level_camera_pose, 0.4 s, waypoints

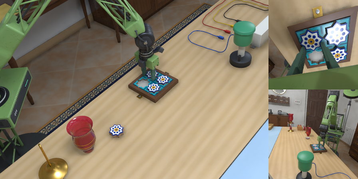R -63 1071 1196, 0 100 0, 73 0 -68, 46. Base. Camera 1098, -9 69 72, 99 13 0
R484768549500600500573500432046 B500500500

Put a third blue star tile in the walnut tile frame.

R484768549500600500572500431061
